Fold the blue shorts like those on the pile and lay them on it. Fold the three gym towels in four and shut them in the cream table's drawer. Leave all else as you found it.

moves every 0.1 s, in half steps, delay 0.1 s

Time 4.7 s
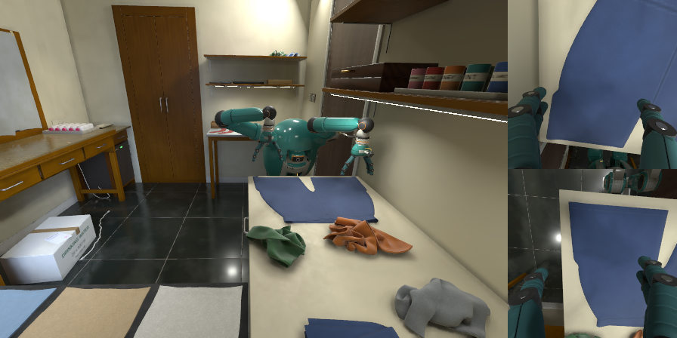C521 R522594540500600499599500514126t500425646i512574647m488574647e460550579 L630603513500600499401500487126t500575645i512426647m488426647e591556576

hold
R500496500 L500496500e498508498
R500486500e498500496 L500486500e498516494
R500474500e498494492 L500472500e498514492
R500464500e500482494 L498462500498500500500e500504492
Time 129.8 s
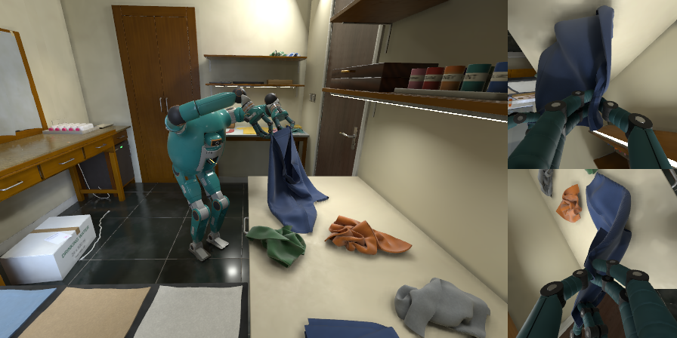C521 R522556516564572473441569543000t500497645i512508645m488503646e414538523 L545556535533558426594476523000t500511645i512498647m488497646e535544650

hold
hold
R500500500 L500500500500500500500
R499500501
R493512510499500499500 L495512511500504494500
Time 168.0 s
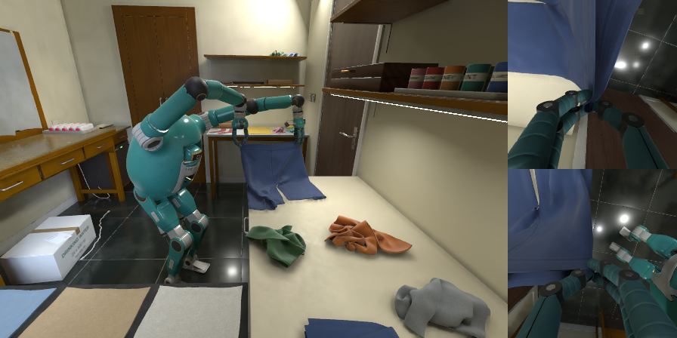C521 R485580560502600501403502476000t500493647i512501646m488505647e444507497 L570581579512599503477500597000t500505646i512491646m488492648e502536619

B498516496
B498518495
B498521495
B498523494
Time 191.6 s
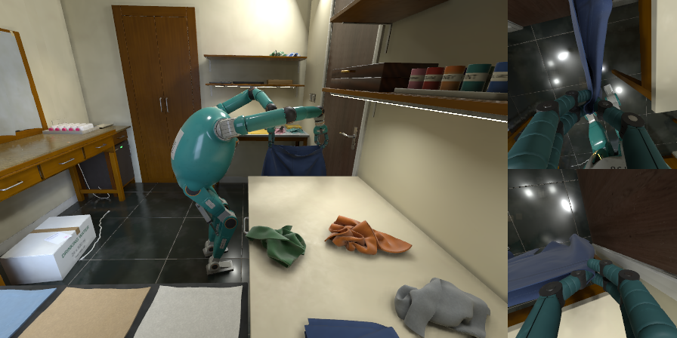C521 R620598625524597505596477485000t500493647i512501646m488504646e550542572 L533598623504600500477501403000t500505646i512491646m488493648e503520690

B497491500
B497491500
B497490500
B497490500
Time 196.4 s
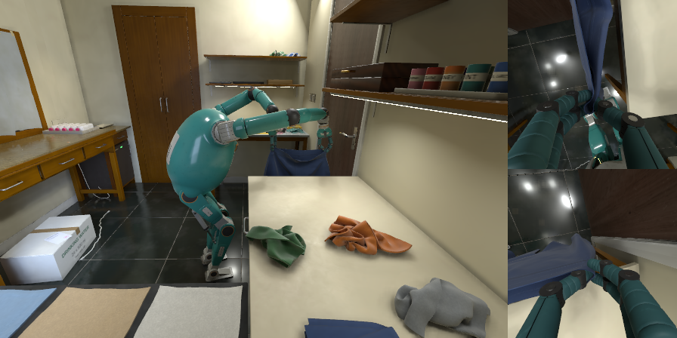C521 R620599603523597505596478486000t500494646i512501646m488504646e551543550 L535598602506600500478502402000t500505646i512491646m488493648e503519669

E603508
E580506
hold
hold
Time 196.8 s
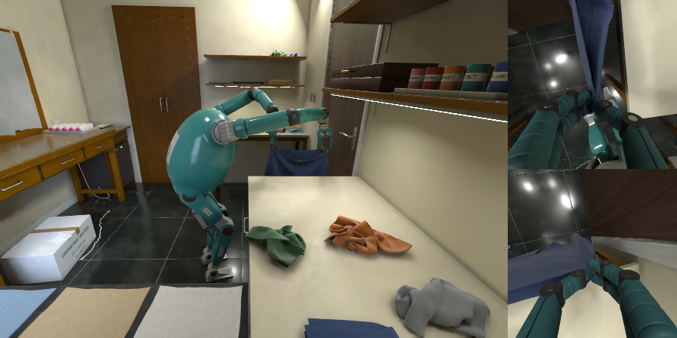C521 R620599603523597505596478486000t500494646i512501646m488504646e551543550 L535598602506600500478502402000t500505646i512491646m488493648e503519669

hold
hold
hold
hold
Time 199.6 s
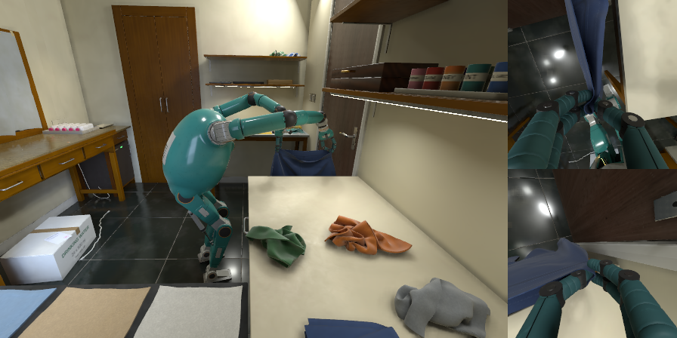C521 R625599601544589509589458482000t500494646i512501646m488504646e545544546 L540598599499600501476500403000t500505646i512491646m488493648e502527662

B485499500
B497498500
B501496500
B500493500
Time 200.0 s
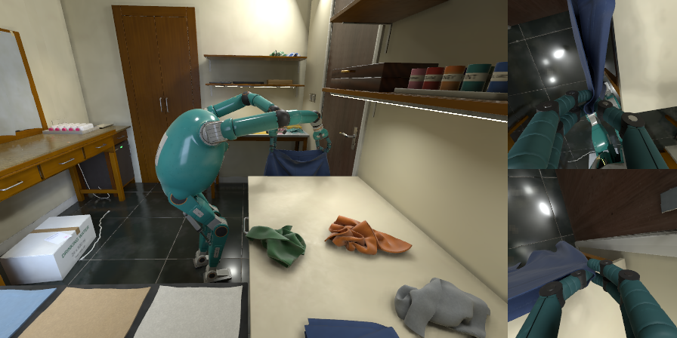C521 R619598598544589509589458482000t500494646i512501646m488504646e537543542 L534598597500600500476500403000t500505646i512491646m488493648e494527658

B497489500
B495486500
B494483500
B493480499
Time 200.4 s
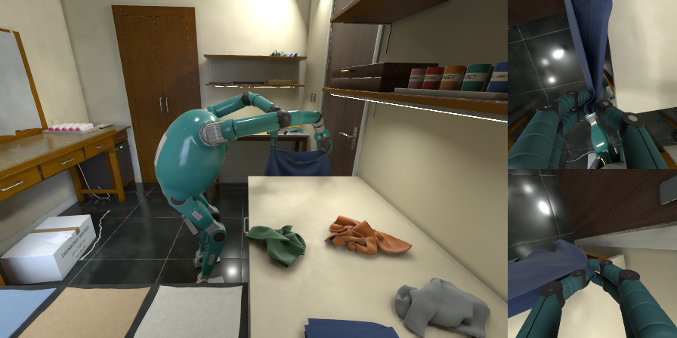C521 R619598593544589509589458482000t500494646i512501646m488504646e537544538 L534598591500600501476501403000t500505646i512491646m488493648e494527654

B492476499
B491474500
B491472500
B490470499
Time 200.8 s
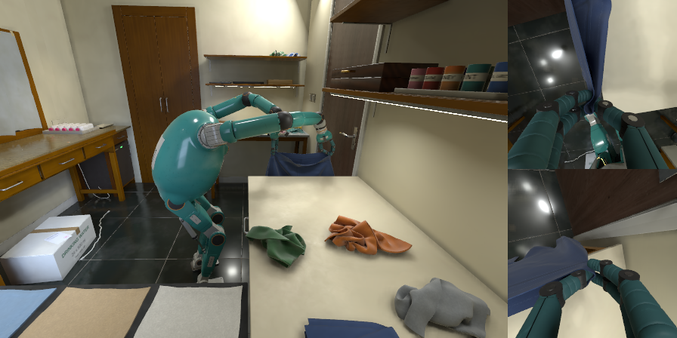C521 R619598581544589509589458482000t500494646i512501646m488504646e537544528 L534598580500600501475501403000t500505646i512491646m488493648e495527643

B490468499
B489466500
B488465500
B488463499
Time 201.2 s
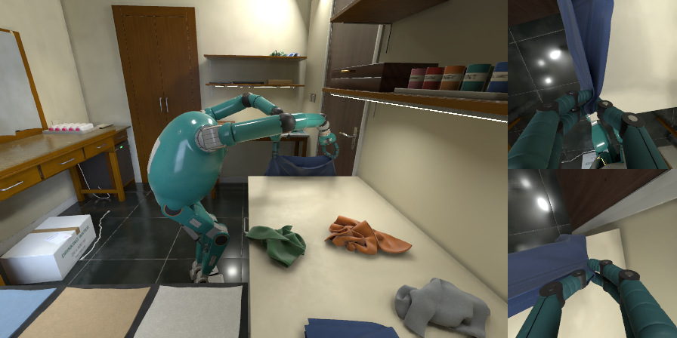C521 R619598566544589509589458482000t500494646i512501646m488504646e538544513 L534598565500600501475501403000t500505646i512491646m488493648e495527629

B488462499
B488461499
B487461499
B487461499
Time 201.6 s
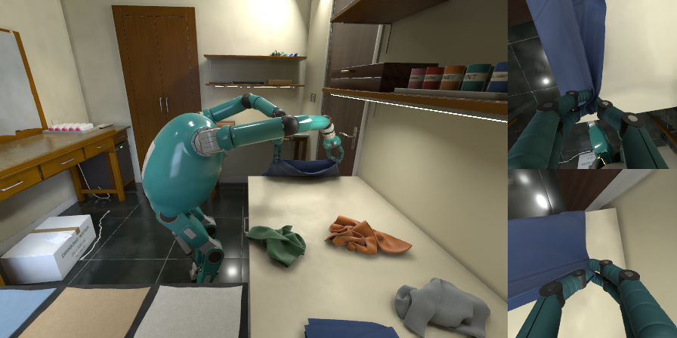C521 R620598548544589509589458482000t500494646i512501646m488504646e538544495 L535598547500600501475501403000t500505646i512491646m488493648e495527611

B487461499
B488462500
R504500497 B488462500
B488463499
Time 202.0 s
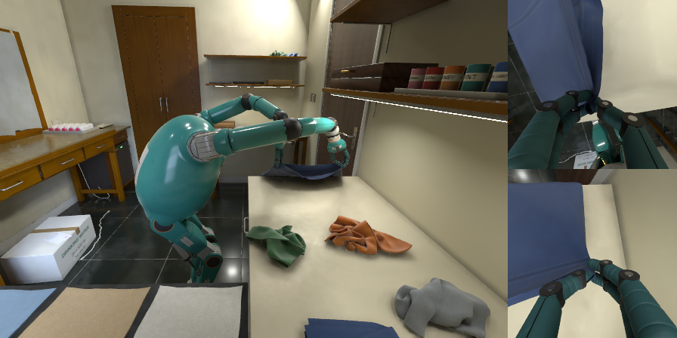C521 R620598532544589509589458482000t500494646i512501646m488504646e538544477 L535598531500600501475501403000t500505646i512491646m488493648e495527593

B488464499
B489466499
B490468499
B491470500
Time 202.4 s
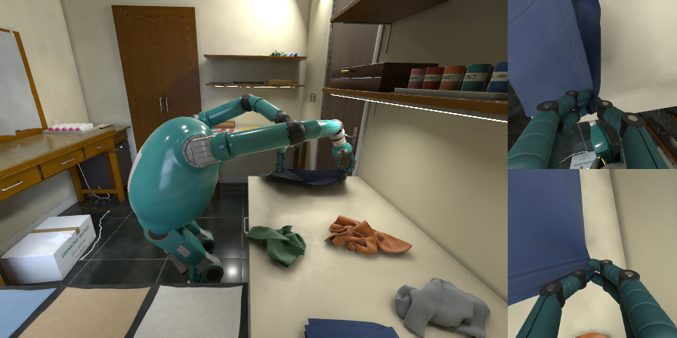C521 R620598513544589509589458481000t500494646i512501646m488504646e538544460 L535598512500600501475501403000t500505646i512491646m488493648e496527576

B491472500
B492475500
B492477499
B493480499
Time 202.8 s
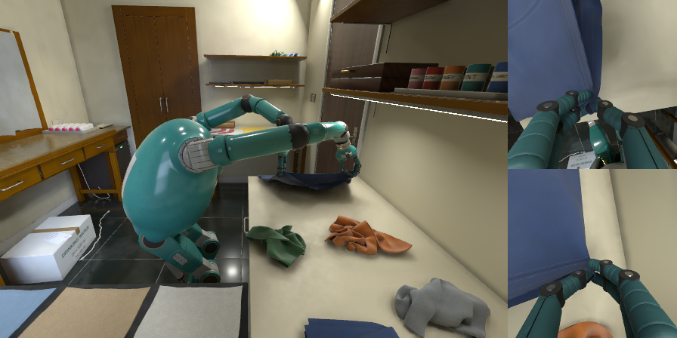C521 R620598500544589509589458481000t500494646i512501646m488504646e538544447 L535598500500600501475501403000t500505646i512491646m488493648e496527563

B495483500
B496486500
B496489500
B497493500
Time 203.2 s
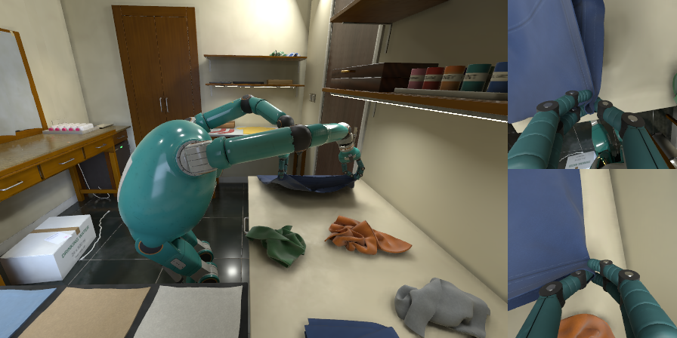C521 R620598492544589509589458481000t500494646i512501646m488504646e538544439 L535598492500600501474501403000t500505646i512491646m488493648e496527555

B499496500
hold
hold
hold
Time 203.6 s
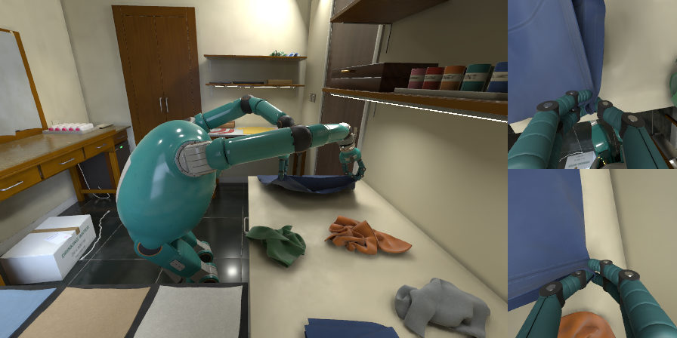C521 R620598491544589509589458481000t500494646i512501646m488504646e538544436 L535598490500600501474501403000t500505646i512491646m488493648e496527553

hold
R500500500500500500500 L500500500501500498500
R500500500 L500500500
hold
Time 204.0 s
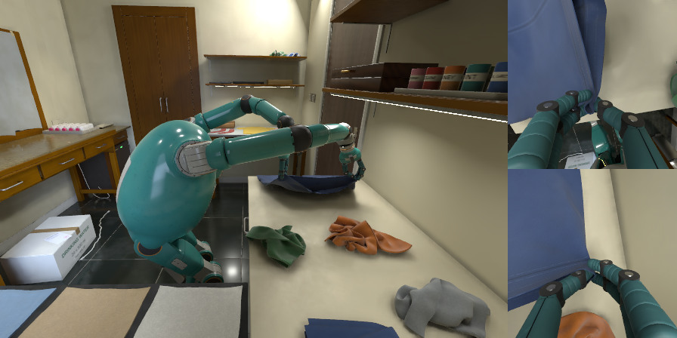C521 R620598491544589508589458482000t500494646i512501646m488504646e538544436 L535598491501600501475501403000t500505646i512491646m488493648e496527553

hold
hold
hold
hold
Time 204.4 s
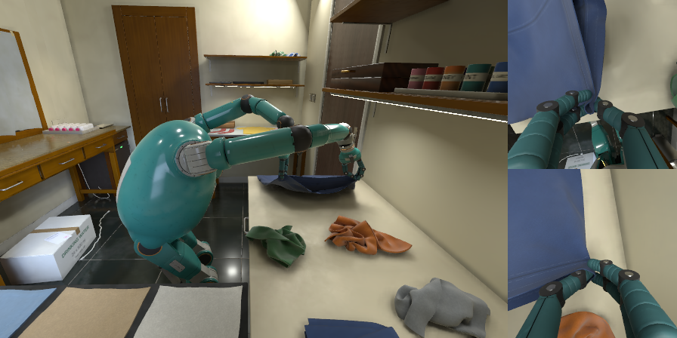C521 R620598491544589508589458482000t500494646i512501646m488504646e538544436 L535598491501600501475501403000t500505646i512491646m488493648e496526553

hold
hold
hold
hold
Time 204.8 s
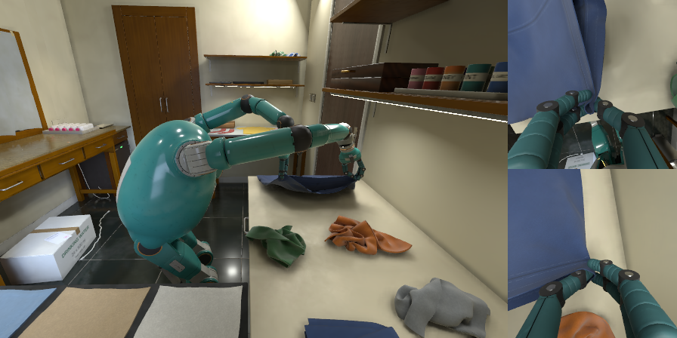C521 R620598491544589508589458482000t500494646i512501646m488504646e538544436 L535598491501600501475501403000t500505646i512491646m488493648e496526553

hold
hold
hold
hold
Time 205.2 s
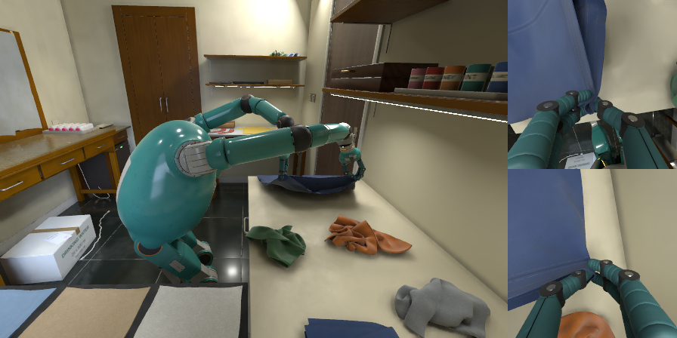C521 R620598491544589508589458482000t500494646i512501646m488504646e538544436 L535598491501600501475501403000t500505646i512491646m488493648e496526553

hold
hold
hold
hold
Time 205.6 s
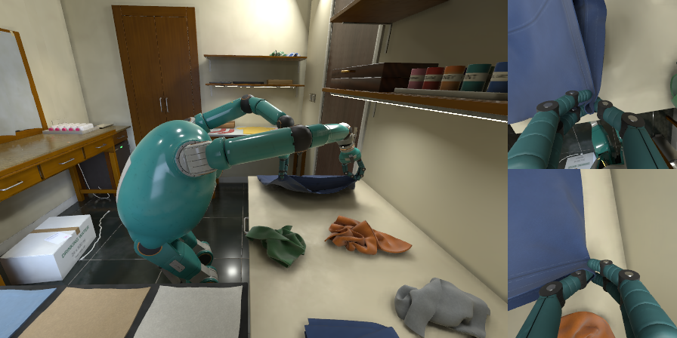C521 R620598491544589508589458482000t500494646i512501646m488504646e538544436 L535598491501600501475501403000t500505646i512491646m488493648e496526553

hold
hold
R501510489504500500500 L497512487504500502500
R502522479509500500500 L498524479508498502500
R503526472509500500500 L498530472511498501500
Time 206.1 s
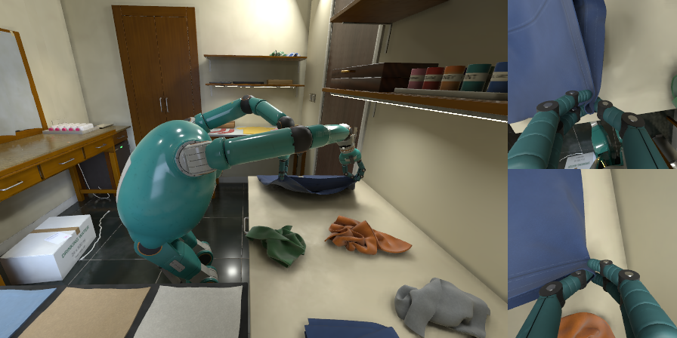C521 R620600490544589510589458481000t500494646i512501646m488504646e538544435 L535600489501600503475503403000t500505646i512491646m488493648e496527551

R502524474509500500500 L498528472512498499500
R500526478509500500500 L497528476512496499500
R500526478509498500500 L497528476511496501500
R501526476509498500500 L498528474511498501500
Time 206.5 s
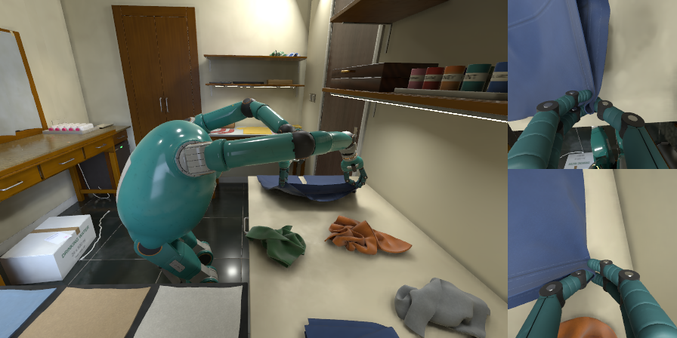C521 R620604485544589515589459480000t500494646i512501646m488504646e538546427 L536605485501599510478510403000t500505646i512492646m488493648e498530542

R504524475509500500500 L498528472511498501500
R502524474509500500500 L498530474511498501500
R501524476509498500500 L498530474511498501500
R502528479508498502500 L498530477512498499500
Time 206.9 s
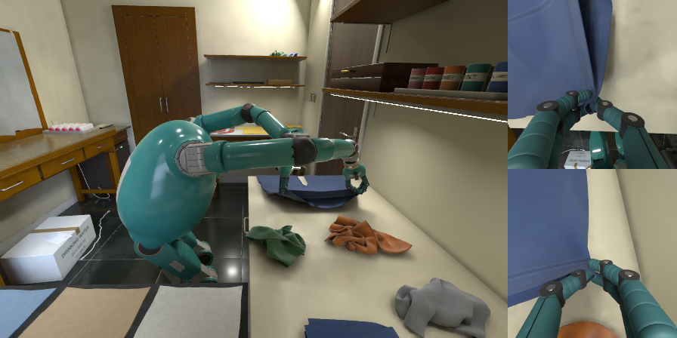C521 R620611479544587522589461479000t500494646i512501646m488504646e537549420 L536612479500598519481519404000t500505646i512492646m488493648e498535531

R501530480508498502500 L498532479512498499500
R501530480508498502500 L497532480512498499500
R500530482509498500500 L497532480511498501500
R500530482511498501500 L497534480513500502500
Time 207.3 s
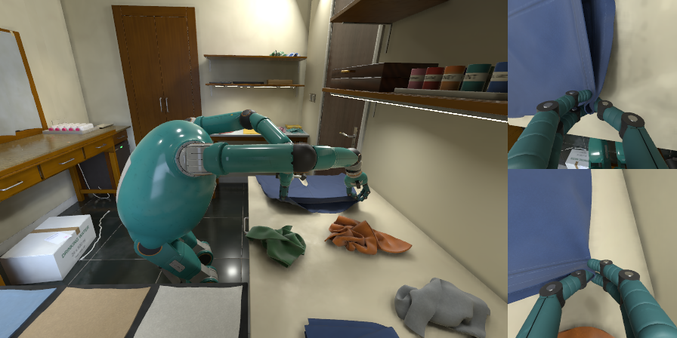C521 R620617475542587527590463479000t500494646i512501646m488504646e537553415 L536618475500596528483527405000t500505646i512492646m488493648e497541521

R502530483510498503500 L498534481513500500500
R503530481508498502500 L499532479512498499500
R502528483508498502500 L498530481509498500500
R501516489 L497520487506500501500
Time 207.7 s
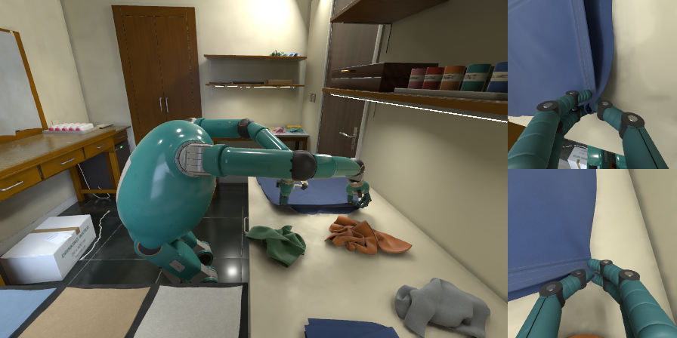C521 R620624472540585534591465479000t500494646i512501646m488504646e536558411 L536625471500593536485535408000t500505646i512492646m488493648e495550511

R500506496
hold
hold
hold
hold
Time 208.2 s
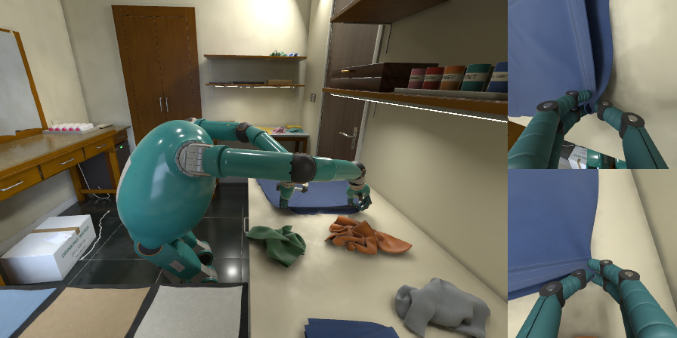C521 R620625471540585535592466479000t500494646i512501646m488504646e536560410 L536626470500593538485537408000t500505646i512492646m488493648e493554507

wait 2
R504500502t500529481i500481488m500480488
R506500501t500516490i500493494m500492494
R507500499t500495497i500511499m500508499
R510500498t500485499i500519500m500515500
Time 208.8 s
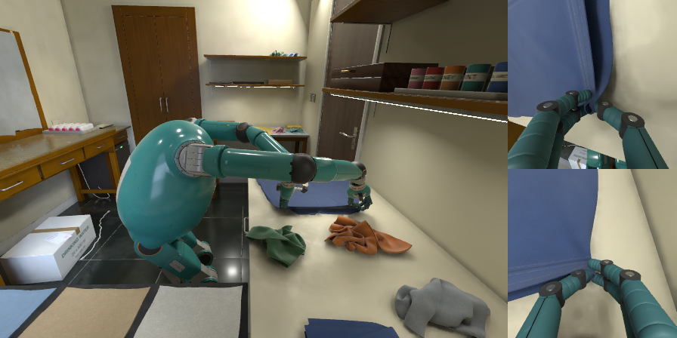C521 R621625471540585535592466479000t500494646i512502646m488505646e536560411 L536626471500593538485537408000t500505646i512492646m488493648e493554507

R509502500t500483500i500521502m500517501
R508502502t500485501i500516502m500512502
R507502504t500494501i500506501m500505501
R508502502t500500501i500501500m500501500
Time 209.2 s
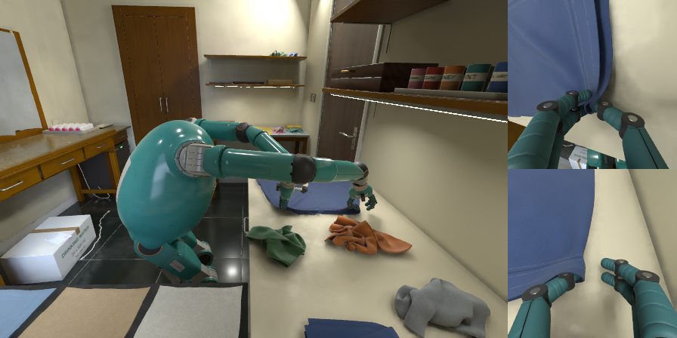C521 R623626470540585535592466479025t500478645i512520646m488520646e536561412 L536627470500593538484537408000t500505646i512492646m488493648e493554507

R509502500t500503500i500499500m500499500
R509500500
R509500500i500499500
R509500500
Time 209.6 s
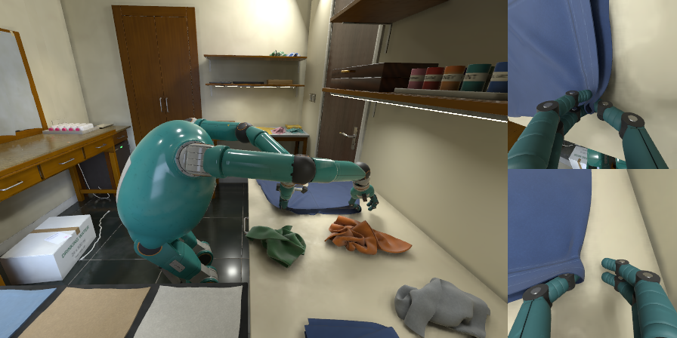C521 R625626471540585535592466478026t500478646i512521647m488521647e537562414 L535627470500593538484537408000t500505646i512492646m488493648e493554507

R509500500
R509500500
R511502501t500502500
R511500501
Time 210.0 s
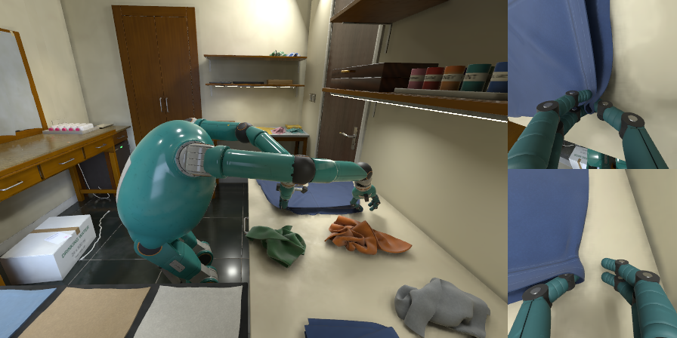C521 R627626471539585535592466478026t500477646i512521647m488520647e538563417 L536627470500593538484537408000t500505646i512492646m488493648e493554507

R511500501t500503499
R511498501
R512500499t500504499
R512498499
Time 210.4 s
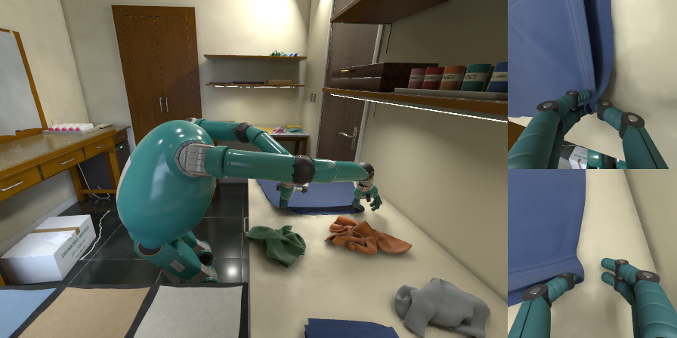C521 R628626471539585535592466479027t500476646i512521647m488520647e538565420 L536627470500593538484537408000t500505646i512492646m488493648e493554507

R512498499t500505499
R513498500
R513498500t500506498
R513498500t500507498
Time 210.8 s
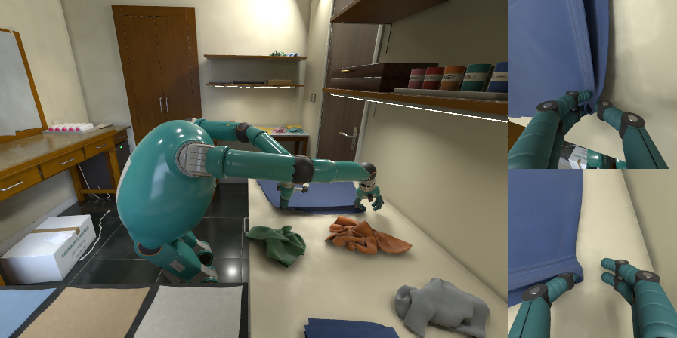C521 R631626471539585535592467479028t500475646i512521647m488520647e539566423 L536626471500593538484537408000t500505646i512491646m488493648e493554507

Rt500508498
Rt500509498
Rt500510498
Rt500511497
Rt500511497 Lt500472481
R499498497499502497500t500511497 Lt500482488i500513494m500516491
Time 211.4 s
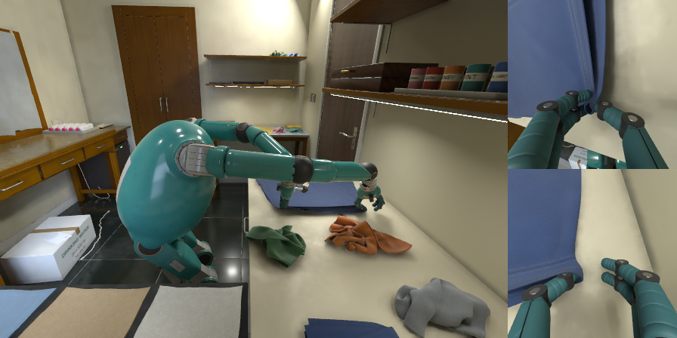C521 R631627471539585535592467479028t500476646i512521647m488520647e539567425 L536626471500593538485537408000t500505646i512491646m488493648e493554507

R495498497t500511497 Lt500504497i500496499m500497497
R496496498t500511497 Lt500520500i500485501m500483499
Lt500522500i500482501m500481499
Lt500520500i500484501m500483500
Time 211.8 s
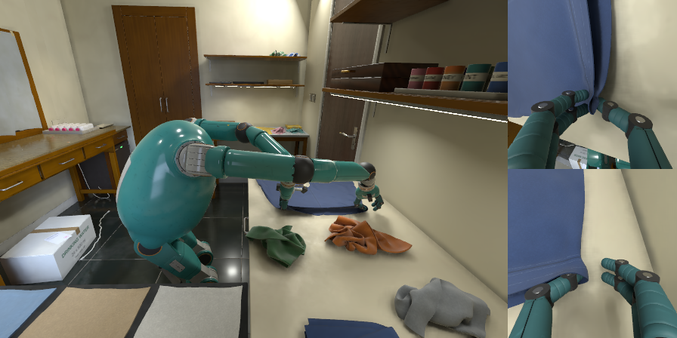C521 R630626471540585535591466479021t500482644i512521647m488520647e539565422 L536627470500593538484537408005t500510644i512487645m488489646e493554507

R501500498t500501500 L500500500t500508500i500493500m500493500
R500494491t500499501 L500498491t500501500i500499500
R499490484t500498501 L501494485
R499488479t500497501 L501494480
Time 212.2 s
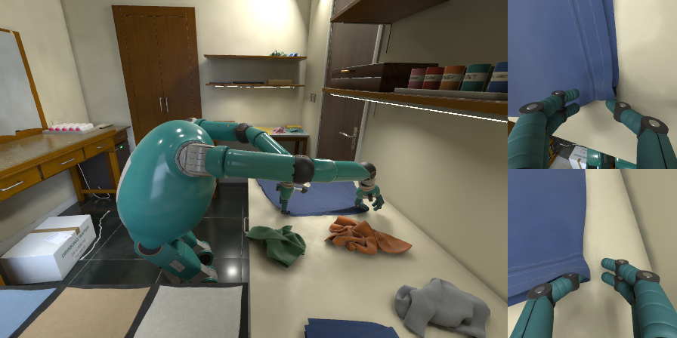C521 R630625470540585535591466478019t500485644i512521647m488520647e538565422 L535626469500593538484537408037t500528645i512474646m488474646e493554506

R498488481t500497501 L503494481
R498488481t500496501 L500496482
R498486481 L500494482
R497488483t500497500 L497494480500502500500e485524477
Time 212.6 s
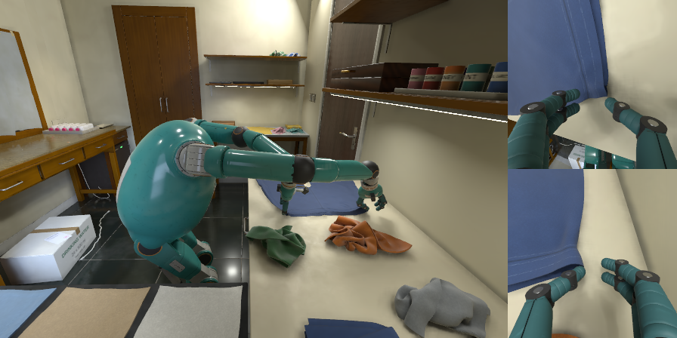C521 R630623465540585535591466478023t500481645i512521647m488520647e538563418 L535625465499593538484537408035t500527645i512474646m488474646e489557501

R498488481 L497494483e488528489
R498488481 Le495518497
R499488484
R501492489
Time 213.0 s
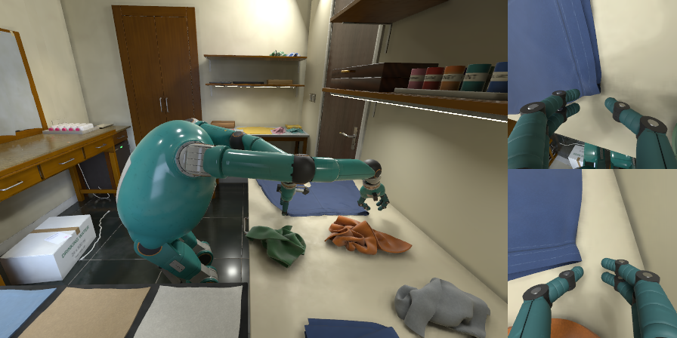C521 R630620461540585535591466478025t500478645i512521647m488520647e537562414 L535624463500593537484537408035t500527645i512474646m488474646e487562497

hold
hold
hold
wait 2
R489488499493502501500t500492500i500507500m500508500 L502492510491502500500t500502500i500498500m500498500
